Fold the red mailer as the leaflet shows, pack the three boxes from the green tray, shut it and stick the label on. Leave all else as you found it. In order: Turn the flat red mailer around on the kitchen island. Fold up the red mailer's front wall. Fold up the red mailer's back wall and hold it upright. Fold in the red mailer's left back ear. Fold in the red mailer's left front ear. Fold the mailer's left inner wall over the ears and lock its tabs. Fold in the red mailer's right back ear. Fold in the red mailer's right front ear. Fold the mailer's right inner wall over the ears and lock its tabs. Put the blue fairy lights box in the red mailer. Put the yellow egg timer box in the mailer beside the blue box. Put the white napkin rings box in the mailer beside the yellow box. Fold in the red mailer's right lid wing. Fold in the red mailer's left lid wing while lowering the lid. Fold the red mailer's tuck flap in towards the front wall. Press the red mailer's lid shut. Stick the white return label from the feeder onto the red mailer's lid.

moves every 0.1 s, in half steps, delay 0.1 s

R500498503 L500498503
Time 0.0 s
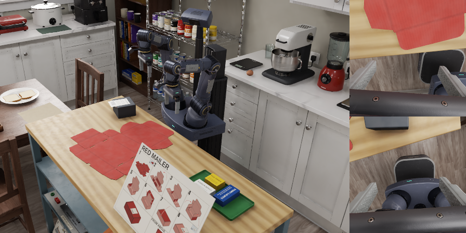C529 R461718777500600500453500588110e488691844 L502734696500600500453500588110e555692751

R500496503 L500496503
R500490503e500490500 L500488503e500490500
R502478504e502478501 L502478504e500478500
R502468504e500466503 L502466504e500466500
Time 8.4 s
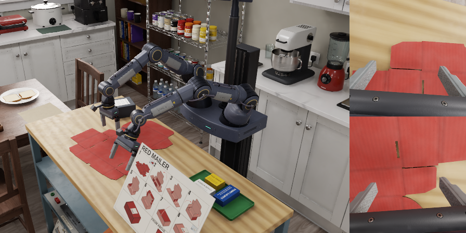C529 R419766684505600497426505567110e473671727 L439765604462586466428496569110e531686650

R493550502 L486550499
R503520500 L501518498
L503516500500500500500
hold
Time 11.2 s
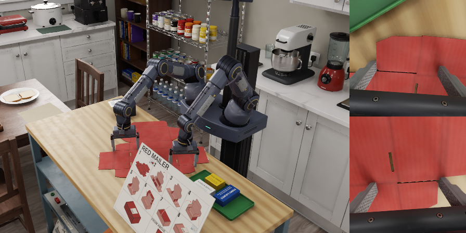C529 R446770648503600501402503482110e483682708 L519770617496600498402496481110e566652645

R520502485 L512502507
R510486498 L510486500
R503470503499494494500 L514470496
R498468506 L508470494
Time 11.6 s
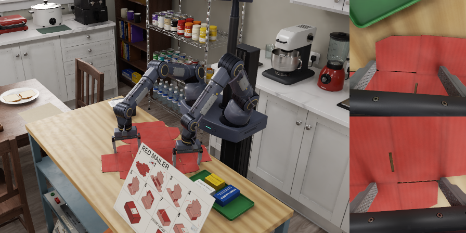C529 R447768646504600501402505479110e483682708 L522768618496600499403496478110e569650646

L504486498
L500498500
R500500503
hold
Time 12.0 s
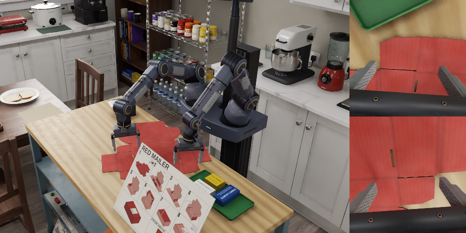C529 R446766646505600501403505478110e483681709 L522766617495600499403495478110e570649646

hold
R502498504
R502496504 L502498504
R502496504
R502498504
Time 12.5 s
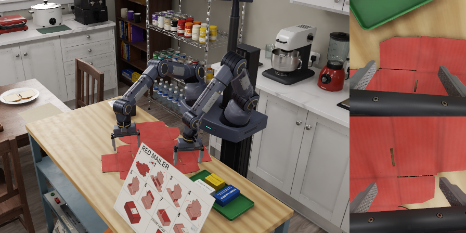C529 R446766647505600501403505478110e483681709 L522766617495600499403495478110e570649646

hold
hold
R528480510499500502500 L463480498495520503500
R558466521 L424464495488540508500
R581468530499500504500e545418521 L399468495484556510500
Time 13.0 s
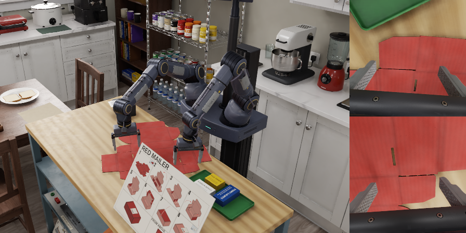C529 R450764648505600501403505478110e486673711 L517764617493600497401493487110e569649647

R590488535499500504500e552426519 L385486492481564510500
R593498535499500504500 L382498489481566510500
R596500534499500504500 L377498490481568513500
R600498533 L377496492481566513500
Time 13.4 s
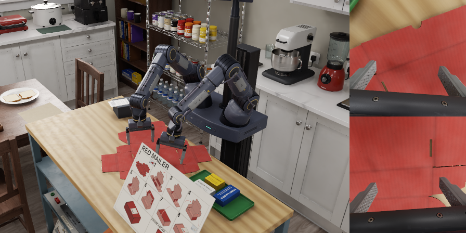C529 R468761654501600500402501478110e497659715 L494761615483598490406487533110e560656644

R602498530500500503500 L373496497481566513500e455560473
R605500526499500504500 L369498502481568513500
R608500523499500504500 L367498502481568513500
R610500520499500504500 L365498504480568512500
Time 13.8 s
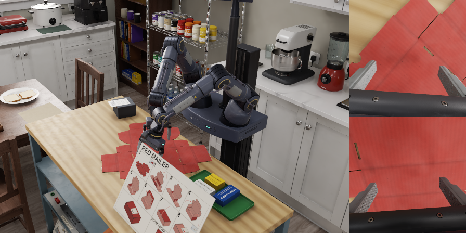C529 R490762660498600499402498478110e509650718 L467761614470595490434487574110e550670640

R607504518 L368500506481564513500
R595522516500500503500 L383520507483558512500
R575542515500502503500 L404542504486548511500
R541548510 L446548503492528506500
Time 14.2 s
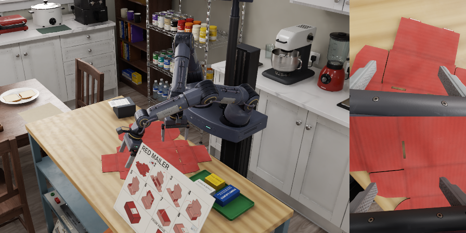C529 R510765663495600499402495478110e521649716 L442764615459591494473494596110e537690641

R515538504 L482540500
R503522503 L499522502
L502508501
hold
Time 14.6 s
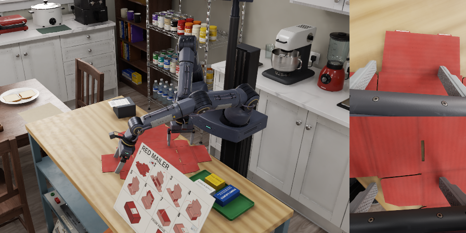C529 R514770664496600499402496479109e520651713 L437770615456590495481496598110e535695641

R499510502
R497508500 L503506503502500501500
R492506491 L507504511
R487506484499498504500 L513502516
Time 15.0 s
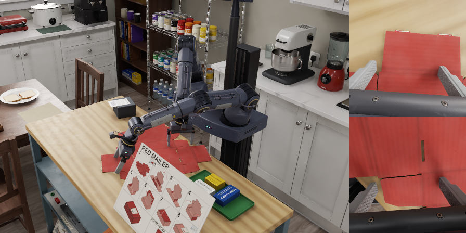C529 R513770664497600499402497479110e519651713 L437770615456590494481497598110e535694641

R480504486498492506500 L519502502503492500500
R477504499498484506500 L523502478503482500500
R472504508498478506500 L530502457503474500500
R467504515498474506500 L536502449503470497500
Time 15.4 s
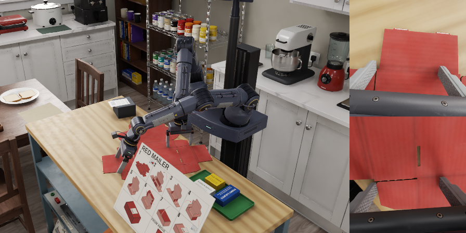C529 R512770662498600499404497471110e517652713 L440769613455589492474496597110e538691639

R462504515498468506500 L539502446505468494500
R458504517498466506500 L543502447505464491500
R451504525498462506500 L547504456506462489500
R447504534498460506500 L551504467508460491500
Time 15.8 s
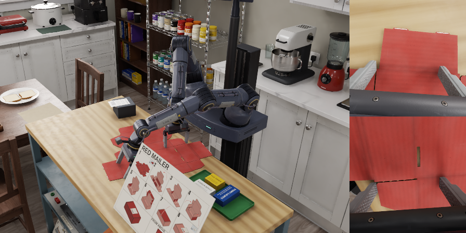C529 R506770665498600498412498452110e510651717 L447770602461591484454496589110e539689638

R440504544498456506500 L555504477510456488500
R434506552498452506500 L561504488515452484500
R430506554498452506500 L565506499520450482500
R426506556498450506500 L573506508522448482500
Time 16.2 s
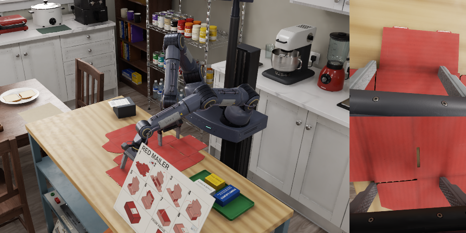C529 R497770673499600497430497429110e499650724 L458770596474595481430495572110e540686639

R423506556498446506500 L583508522528446482500
R423506556496444505500 L587508533532444483500
R428506547495446503500 L589508539533446485500e535476479
R431506537495446503500 L593508545530446488500
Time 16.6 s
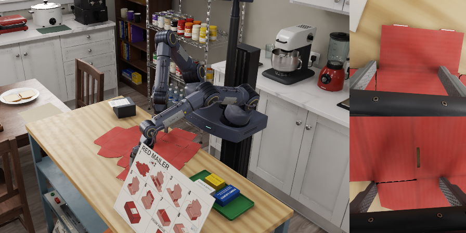C529 R483770684501600497459497409110e487650735 L474770597490599491409495542110e545681636

R437506526495448506500e463510532 L593508548521446494500
R438506519495448506500 L591508553513446497500
R441506512493448505500 L588506559507448501500
R442506504493450505500 L586506562506448502500
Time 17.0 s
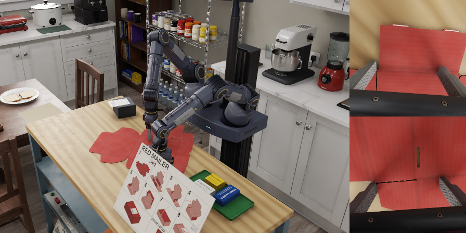C529 R473770689501600497491498400110e480653741 L492770604495600498401495510110e555668637

R450506498495452503500 L582508564506450502500
R455506492493452502500 L576508565506452499500
R459506487493454502500 L571508568506452499500
R458506481493456502500 L565508569506454502500
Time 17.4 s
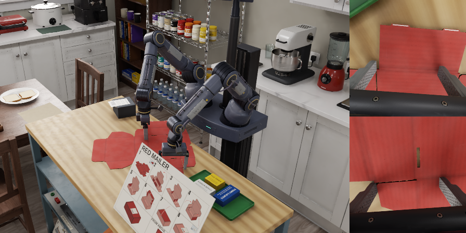C529 R465770689502600498522497403110e475657744 L508770614496600496402495479109e562656643

R467504478492460501500 L558508565505456504500
R473504476492460501500 L556508567506458502500
R476506475494462501500 L546508566506460502500
R480506474493466499500 L540508561503464503500e511478524
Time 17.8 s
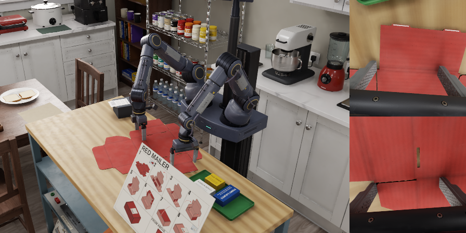C529 R459770685502600498546497411110e471661744 L520770624497600496411495455109e566649649

R486504476493470499500 L533508558503468503500
R488504477493474499500 L528508554503472503500
R496504486494482498500 L516508537502478504500
R498502490 L507504524
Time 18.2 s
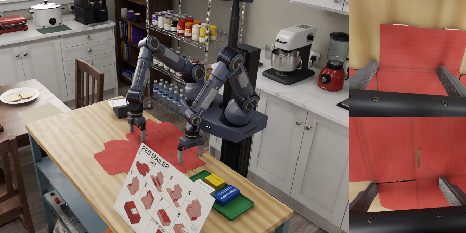C529 R456770682502600498561497420110e469664743 L527770632498600496419496441108e567646654

R494486495 L507488514
R488470495 L511472509
R490470502 L509470502
hold
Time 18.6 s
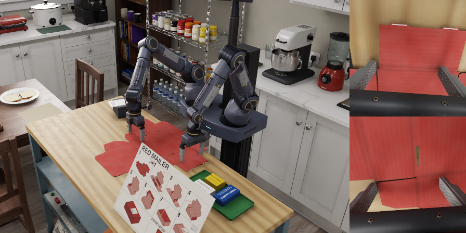C529 R454767681503600497562495422110e469663745 L529767634496600496422495438110e571643655

hold
R500500500
hold
R502498501
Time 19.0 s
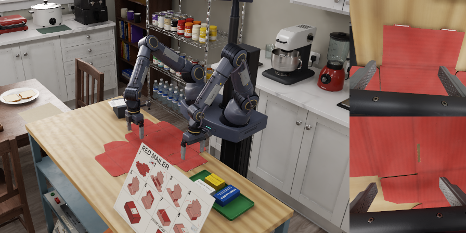C529 R454766681504600496563495422110e469663746 L529766634496600496422495437110e572643655

R503498500
L503500500
hold
hold
hold
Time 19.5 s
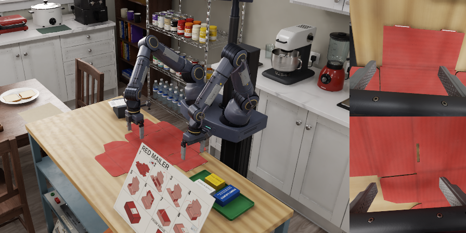C529 R454766681503600496563495422110e469663745 L529766634496600496422495437110e572643655

R508482499500528500460 L501484506500500500460
R517468498503558500460 L500472510500500503500
R523472498503582500460 L498472522502502507500
R524492499503588500500 L497482532502502510500
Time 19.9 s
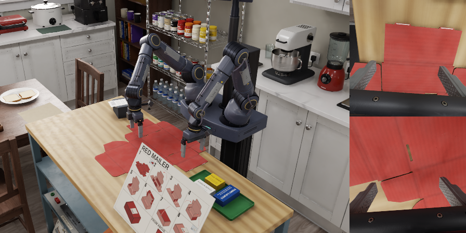C529 R456762680502600496532496405099e473658744 L529762636494600497422493437109e575641657

R523502498503592500460 L495488537502502510500
R524502496503594500460 L493490541501502511500
R525502497503592500473 L494494539503502513500
R525502497504594498500 L493494541503502513500
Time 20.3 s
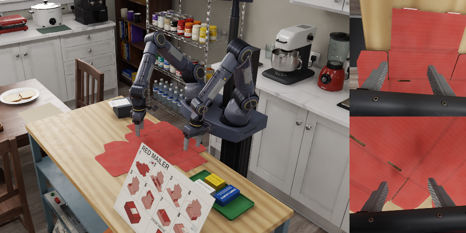C529 R461763679500600497468498405070e480654739 L527760643486599499422488438070e579638659

R524502499504594498500e538486466 L494494539503504513500
R524500499503594500500 L493494541503504513500
R525498497503594500500 L494494539504502511500
R525496497501596498500 L493494541504502511500
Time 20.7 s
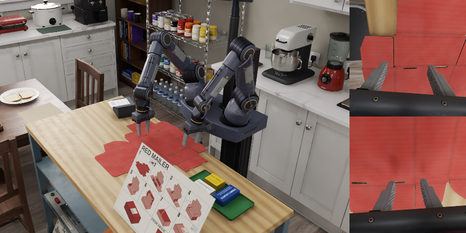C529 R466763679500600500416500446044e488651733 L526759651478597501422483440070e582637661

R525494497500594500500 L493494541503502513500
R525492497500594500500 L493494541503502513500
R525492497500592500500 L493494541503502513500
R523492498500592500500 L494496539503502513500
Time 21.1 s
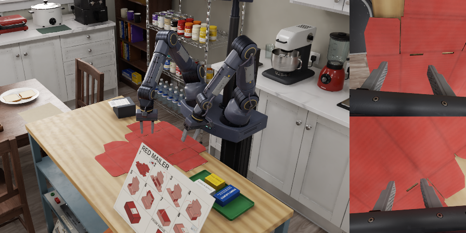C529 R471762678500600500401500510044e496648729 L524758659470595503423477440070e584636662

R524492496500592500500 L493496541503502513500
R525492497500594497500 L493494541501504511500
R527492496501594493500 L493494541501504511500
R527492496501592486500 L493494541504502511500
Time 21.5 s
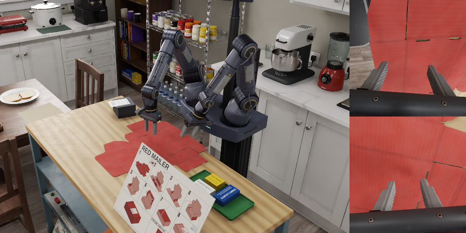C529 R476760677502600500428502569044e503647726 L522758667462592505424472442070e584635664

R528492494501590477500 L493494541504502511500
R528492494498586470500 L494494539503502513500
R528490492495586465500 L494496542503502513500
R528490492495584465500e484500513 L493496541503502513500
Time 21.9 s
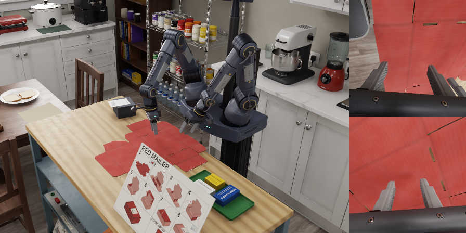C529 R481759675519598492486511598044e502647726 L521757675454589508426467442070e583635665

R528490492496584463500 L493500541503502513500
R529490493496586463500 L494504539503504513500
R528492492495586465500 L495512535502504510500
R528498492495584465500 L496520527502502507500
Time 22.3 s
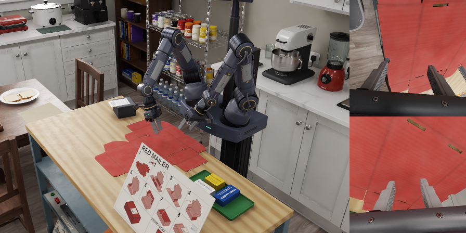C529 R487757673533590473548509587044e500646731 L519758683448584510427462443070e579636665

R524526493496568471500 L497528516e444518498
R517554495498550477500 L499534507e443522494
R508556499499528489500 L502536501e446526490
R504542501 L502534501e450528488
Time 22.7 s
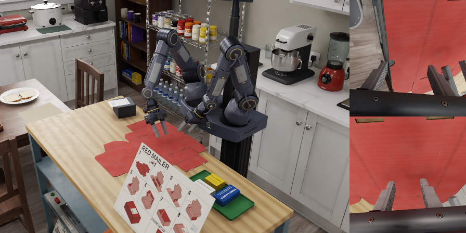C529 R490765672534584458578500563044e493649731 L519765685446584511428461443070e567640664

R503528503 L502532501e452528489
R503526503 L502530501e455528489
R502516501 L502518501e472518493
R502514501500500500500 Le490508497
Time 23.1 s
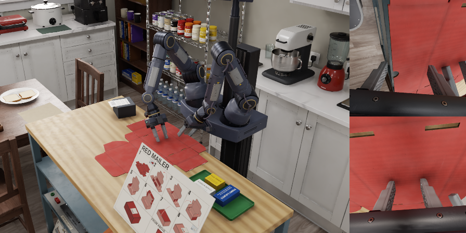C529 R491769672534583457578500562044e490651730 L519770685446584511428461443070e559645663

hold
L500500500
L498498499
L492496494
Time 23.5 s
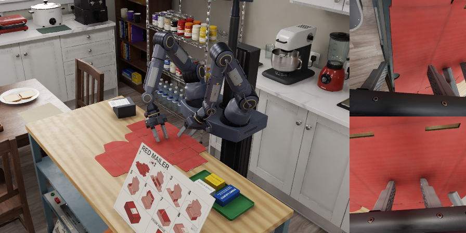C529 R491769672535583456578500562044e490652730 L519771685446584511428461443070e558645662

L483490489
L486482491
L494474495
L494466495
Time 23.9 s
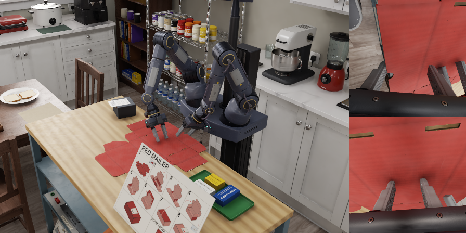C529 R491769672535583456578500562044e490652730 L517768683447584511427462443071e563643662

L489462491
L485460487
L481462485
L477464481
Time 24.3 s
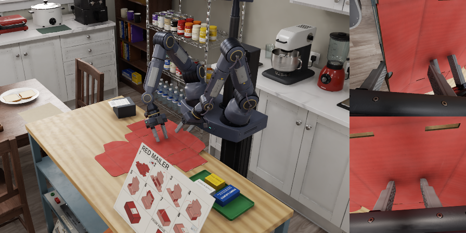C529 R490769672534583456578500562043e490652730 L515761681447584511427462443072e572639663

L475468480
L471472479
L472482480
L479506485504498498500
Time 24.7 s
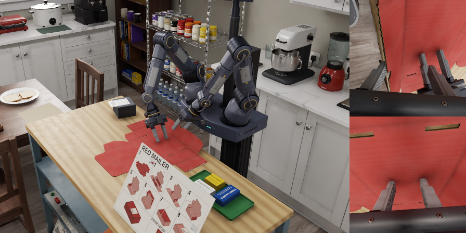C529 R490769671534583456579500562043e490652730 L510756678447584511427462443071e578638661

L488530493509500492500
L493544496511500486500
L493544496510500488500
L493528499506500492500
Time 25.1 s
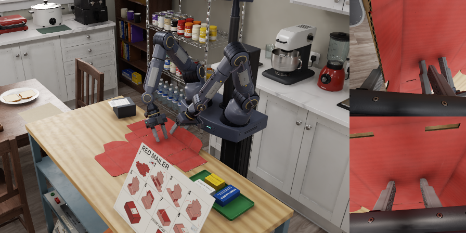C529 R490769671534583456579500562043e490652730 L509763677455587518424473440071e572644653

hold
L496504499
hold
hold
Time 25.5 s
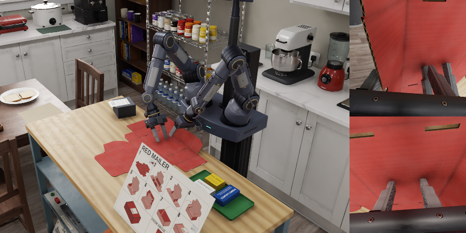C529 R490769671534583456579500562043e490652730 L509765677456588519424475440071e570645652

L500500500503500497460
L503498503506500492460
L505498504509500489460
L506498505509500489500
